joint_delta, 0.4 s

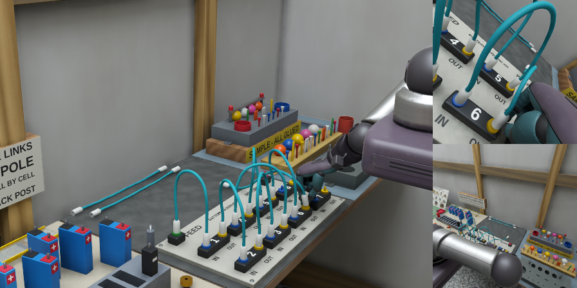R joints 84 89 37 134 -6 -45 -84, 347 -71 51, 6 0 -100, 100 7 6, 0, tips 10 48 122, 16 54 126, 7 43 70, -10 40 61, -21 39 56. Torso joints 886. Base. Camera -197 1218 714, 51 -79 -35, -83 -55 3

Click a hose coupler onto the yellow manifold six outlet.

R500504496501499502500500t508519491i506473487m500501496r500502497l500501498 B500500500
